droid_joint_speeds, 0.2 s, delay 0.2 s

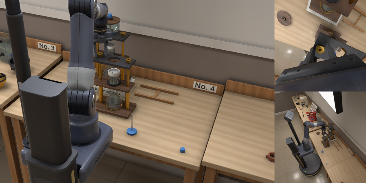R joints -14 24 85 0 72 153, 475 108 1053, 0 0 -100, 65 -76 0, 40. Torso joints 512. Base. Camera -970 -592 1878, 79 27 -55, 35 -94 4

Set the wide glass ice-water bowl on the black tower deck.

[-0.24, 0.04, -0.38, -0.06, 0.25, -0.74, 0.63, 0.000, 0.000, 0.000, 0.00]
